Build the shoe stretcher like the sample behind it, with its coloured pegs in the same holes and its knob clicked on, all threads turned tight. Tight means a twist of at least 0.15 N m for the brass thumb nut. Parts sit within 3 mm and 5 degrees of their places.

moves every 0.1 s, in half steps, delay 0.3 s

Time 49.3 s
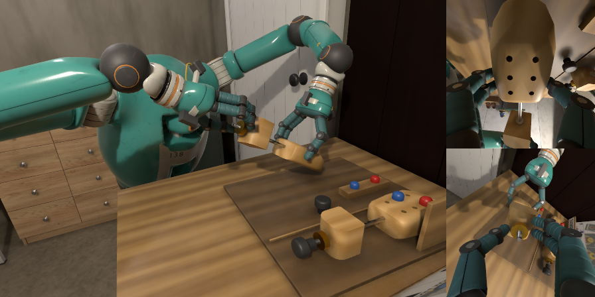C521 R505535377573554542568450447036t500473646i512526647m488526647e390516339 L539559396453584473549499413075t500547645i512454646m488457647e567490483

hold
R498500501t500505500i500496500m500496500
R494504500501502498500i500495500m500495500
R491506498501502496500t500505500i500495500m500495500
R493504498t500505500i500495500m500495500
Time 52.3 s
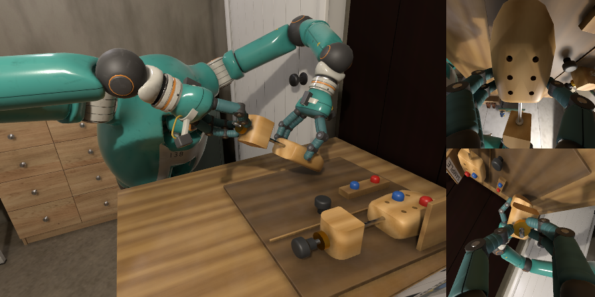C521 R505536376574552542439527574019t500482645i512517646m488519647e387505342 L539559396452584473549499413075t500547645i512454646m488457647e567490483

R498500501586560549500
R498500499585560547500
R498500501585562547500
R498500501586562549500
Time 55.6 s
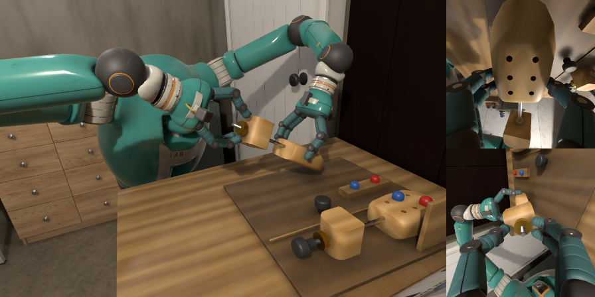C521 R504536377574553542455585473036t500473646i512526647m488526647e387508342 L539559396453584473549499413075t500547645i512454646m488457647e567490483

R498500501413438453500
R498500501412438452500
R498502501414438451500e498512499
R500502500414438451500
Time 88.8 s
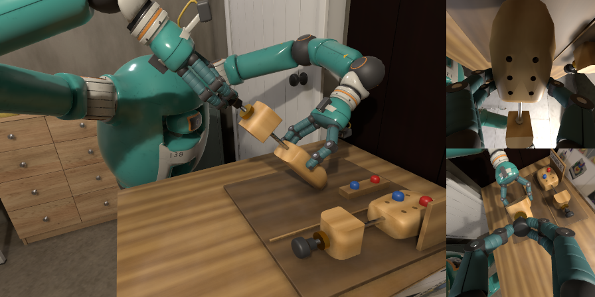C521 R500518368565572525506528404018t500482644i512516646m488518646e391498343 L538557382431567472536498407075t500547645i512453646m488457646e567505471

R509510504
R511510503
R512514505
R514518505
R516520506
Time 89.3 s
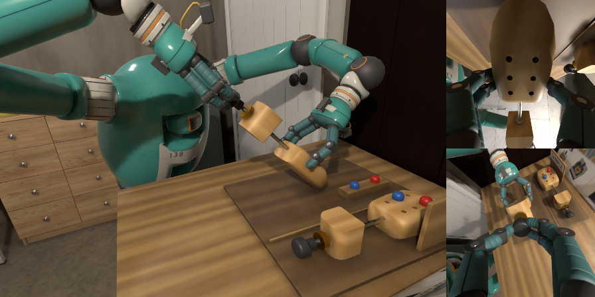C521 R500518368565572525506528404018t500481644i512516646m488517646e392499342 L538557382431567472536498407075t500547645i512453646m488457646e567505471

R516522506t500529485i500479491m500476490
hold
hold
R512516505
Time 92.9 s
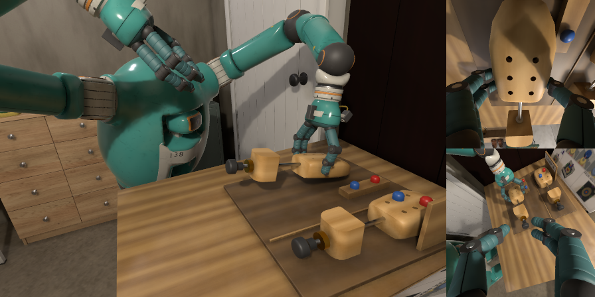C521 R486508363565572525506528404035t500473646i512526647m488526646e380497347 L550568392485598489533494406075t500547645i512454646m488457646e559486468

L500518500503500495500
L500516500501500498500
hold
L498502501
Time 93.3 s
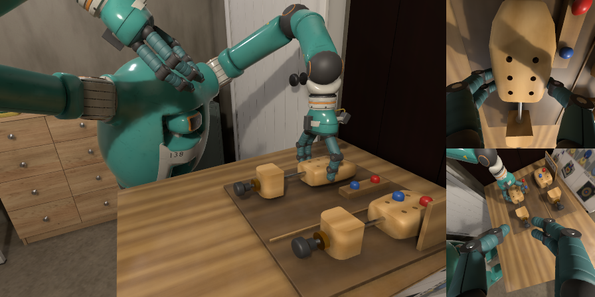C521 R486508363565572525506528404035t500473646i512526647m488526646e380497347 L552572392497600492532493405075t500547645i512454646m488457646e556484465

R498500501
hold
L500502500500500500500t500466494i500527496m500527494
L500500500t500488500i500509500m500509499
Lt500501500i500499500m500499500
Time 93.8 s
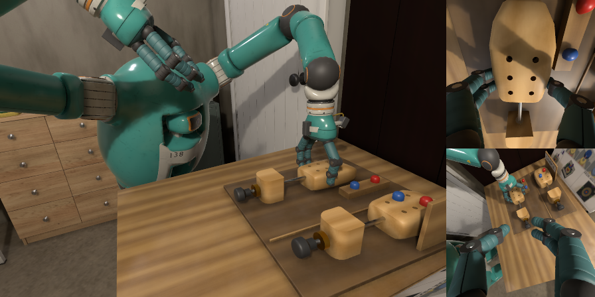C521 R486508363565572525506528404035t500473646i512526647m488526646e380497347 L552574392499600493532494405075t500547645i512454646m488457646e556485464

Lt500502500i500498500m500498500
L501496502t500503500i500497500m500497500
L501482502t500503500i500496500m500496500
L500468500t500504500i500496500m500493500
L500460500
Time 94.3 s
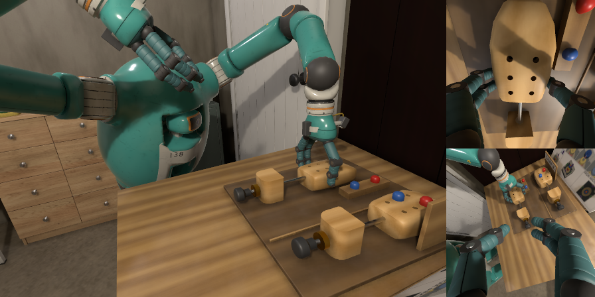C521 R486508363565572525506528404035t500473646i512526647m488526646e380497347 L552574392499600493532494405080t500550645i512452646m488455646e556485464

L500462500t500501500i500499501
L500476500m500499500
hold
hold
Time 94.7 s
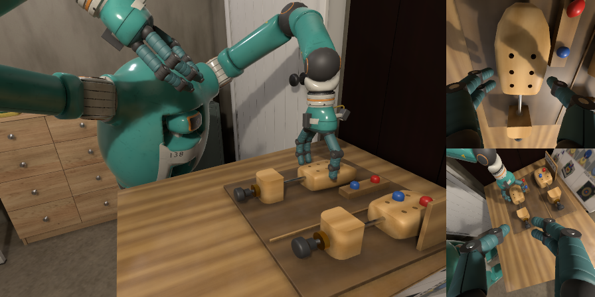C521 R486508363565572525506528404035t500473646i512526647m488526646e380497347 L552568392499600493532494405089t500554645i512448646m488448646e555481466

hold
L505494495502512499500t500495500i500504500m500505500
L511488489501528498500t500488500i500511500m500512500
L520486482501552498500i500511500m500512500
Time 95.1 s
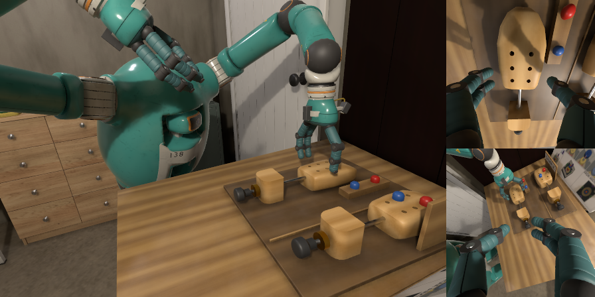C521 R486508363565572525506528404035t500473646i512526647m488526646e380497347 L552566392499600493532494405089t500554645i512447647m488448646e555481466

L529486476503574497500t500492500i500512500m500512500
L531494471503588495500t500496500i500512500m500512500e499528473
L531502469503592495500t500496500i500512500m500512500
L529504471503592497500t500492500i500512500m500512500
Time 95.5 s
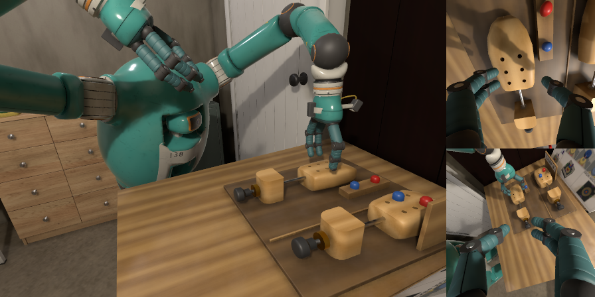C521 R486508363565572525506528404035t500473646i512526647m488526646e380497347 L556563389499600495496495400066t500542646i512459647m488460646e556485463

L530506473503594497500t500488500i500512500m500512500
L530506473501592498500t500488500i500506500m500505500
L528506474501584498500t500488500i500506500m500505500
L519504480502562499500t500496499i500505499m500504499
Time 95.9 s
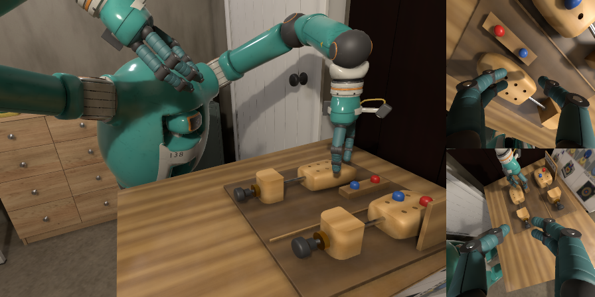C521 R486508363565572525506528404035t500473646i512526647m488526646e380497347 L563563383499600498433498426043t500534646i512473647m488474647e555493457

L511504489502540499500t500485495i500515496m500515496
L507502496500520500500t500496499i500503499m500502499
Lt500487497i500508498m500507498
Lt500504503i500494502m500494502
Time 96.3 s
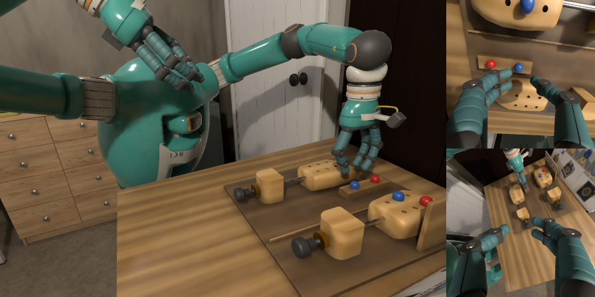C521 R486508363565572525506528404035t500473646i512526647m488526646e380497347 L568564379500600500406499465023t500522644i512482646m488482645e554499451

Lt500505502
L499502498m500494502
L499510498
L499522498
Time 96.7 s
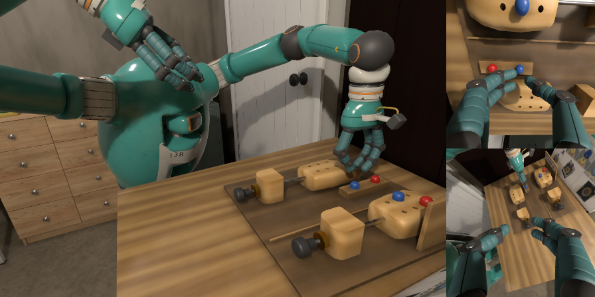C521 R486508363565572525506528404035t500473646i512526647m488526646e380497347 L568564378499600499405499468020t500519645i512482646m488482646e554499451

L501536498
L501544496
L499536498e500512494
L500524500
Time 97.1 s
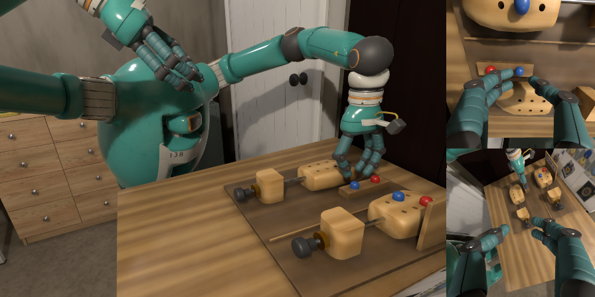C521 R486508363565572525506528404035t500473646i512526647m488526646e380497347 L568569378500600499405499468025t500522645i512480647m488479647e554502451

L500510500
hold
Li500499500
hold
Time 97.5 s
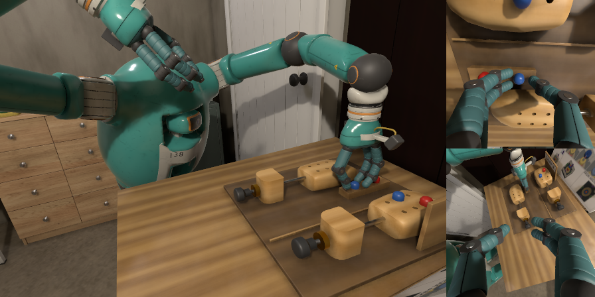C521 R486507363565572525506528404035t500473646i512526647m488526646e380497347 L568574378500600499405499468025t500522645i512480646m488479646e554504450

Lt500497500i500504500m500504500
Lt500496500
L499500498t500496500i500504500m500505500
Lt500496500i500505500m500505500
L498502501t500496500m500505500
Lt500496500i500505500m500505500
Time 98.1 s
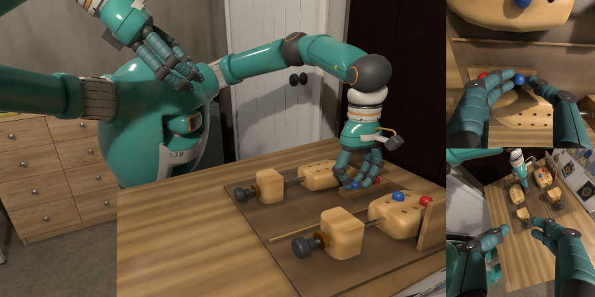C521 R486508363565572525506528404035t500473646i512526647m488526646e380497347 L568574378500600499405499468018t500518645i512483646m488483646e554504450

Lt500496500i500505500m500499500
Lt500501500i500505500m500499500
Lt500499500i500501500m500502500
Lt500496499i500502499m500505499
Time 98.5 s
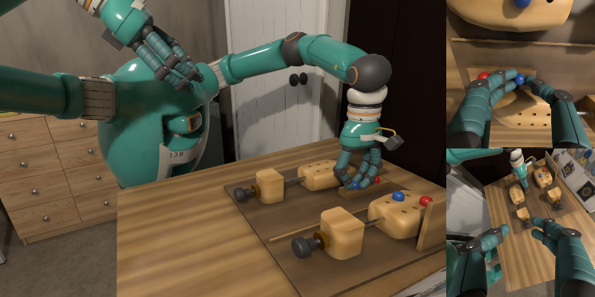C521 R486508363565572525506528404035t500473646i512526647m488526646e380497347 L568574378500600499405499468012t500515645i512487647m488485647e554504450

Lt500494498i500503498m500506498
hold
L500502500t500494498i500504499m500506498
L500498500
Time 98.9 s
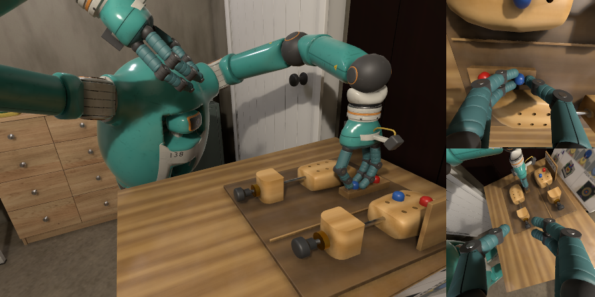C521 R486508363565572525506528404035t500473646i512526647m488526646e380497347 L568574378500600499405499468010t500514646i512488646m488485647e554504450

L500492500
L500480500
L499470502499500498500
L494460510
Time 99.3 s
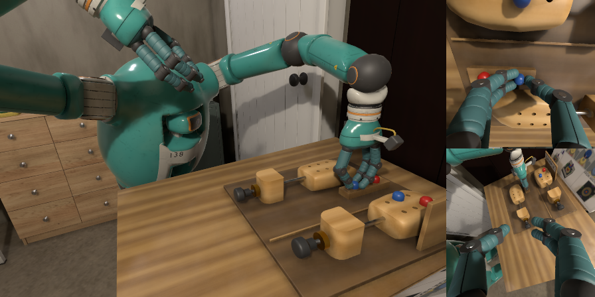C521 R486508363565572525506528404035t500473646i512526647m488526646e380497347 L568574378499600499405499468010t500514645i512489647m488486647e554504450

L488454518
L478456533498500499500
L467466546496500499500
L463480554
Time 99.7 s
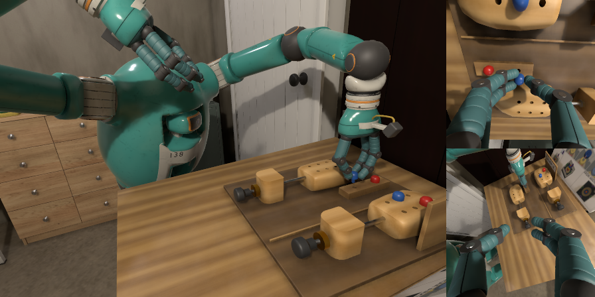C521 R486508363565572525506528404035t500473646i512526647m488526646e380497347 L567566380500600499405500468009t500514646i512489647m488486647e554498453

L461492554498500499500e515462554
L465502547498500499500
L469504540498500501500
L481506528498500501500
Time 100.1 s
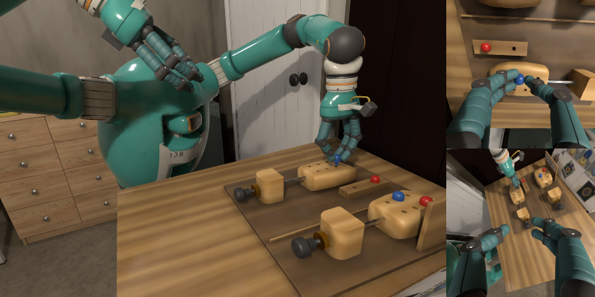C521 R486508363565572525506528404035t500473646i512526647m488526646e380497347 L559561390502600496405500468009t500514646i512489647m488486647e559489465

L488504516
hold
hold
L500500500
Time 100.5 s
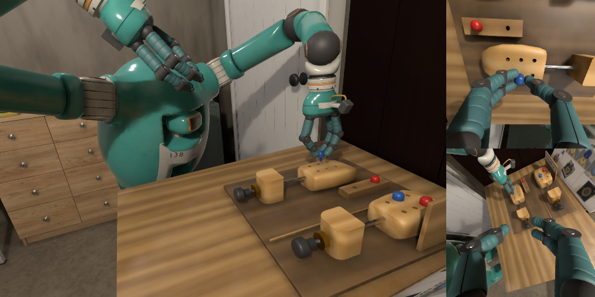C521 R486508363565572525506528404035t500473646i512526647m488526646e380497347 L554562396502600494405500468009t500514646i512489647m488486647e561486471

hold
hold
L500506500
L501512502
L501516502
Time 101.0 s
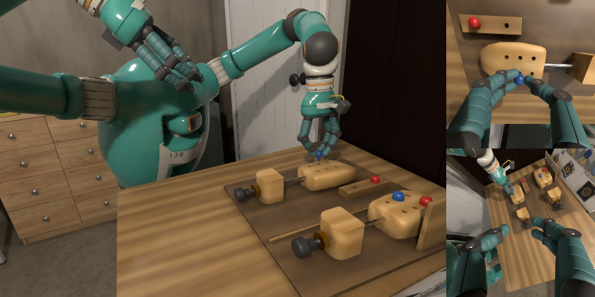C521 R486508363565572525506528404035t500473646i512526647m488526646e380497347 L554562397502600495405500468009t500514646i512489647m488486647e561486472

L500516500
L499516498
L500518500
L501520502
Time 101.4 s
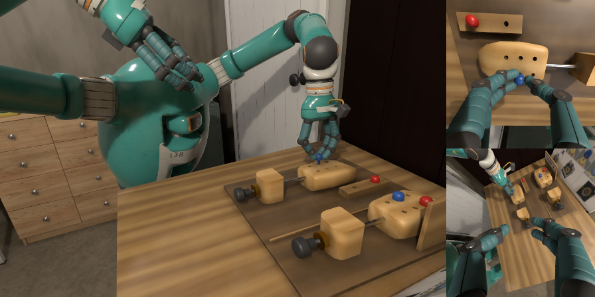C521 R486508363565572525506528404035t500473646i512526647m488526646e380497347 L554564397502600494405500468009t500514646i512489647m488486646e561488471

L502518501i500502499m500504499
hold
hold
Lt500496498m500504499
